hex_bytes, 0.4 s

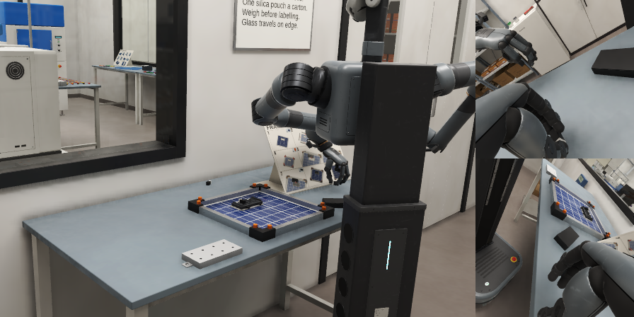R 642 546 1874, 0 100 0, -95 0 -32, 39, tips 17 19 124, 26 75 125, 6 74 125, -13 40 66. L 425 573 1980, 0 100 0, -89 0 45, 16, tips 17 -30 123, 24 -57 124, 6 -66 125, -13 -40 59. Base. Camera 620, 1 24 97, 100 -4 0

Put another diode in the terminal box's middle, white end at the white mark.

800800800800800800973800800800800800800800800800800800800C2EA7171D7FC8018E1FE58008008008008008008008008007FF7F37ED800800800
